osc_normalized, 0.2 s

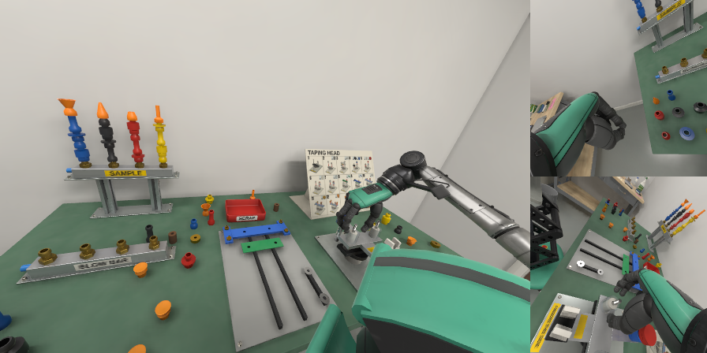R 176 -574 133, -2 1 -100, 71 70 -1, 42, tips 15 18 124, 23 75 125, 7 75 125, -10 40 66, -22 40 57. L 525 223 214, -1 1 -100, -99 17 1, 0, tips 12 -38 123, 19 -48 125, 6 -44 68, -10 -41 60, -22 -40 55. Base. Head -50 17. Camera 141 -72 432, 56 -73 -40, -75 -64 13

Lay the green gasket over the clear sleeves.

[0.032, 0.047, 0.243, -0.003, 0.002, -0.082, 0.12, 0.000, 0.000, 0.000, 0.000, 0.000, 0.000, 0.000, 0.000, 0.000, 0.000, 0.000, 0.000, 0.001, 0.000, 0.007, 0.000, 0.000, 0.000, 0.000, 0.000, 0.000, 1.00, 0.000, 0.000, 0.000, 0.000, 0.000, 0.000, 0.000, 0.000, 0.000, 0.000, 0.000, 0.000, 0.000, 0.000, 0.000, 0.000, 0.000, 0.000, 0.000, 0.000]
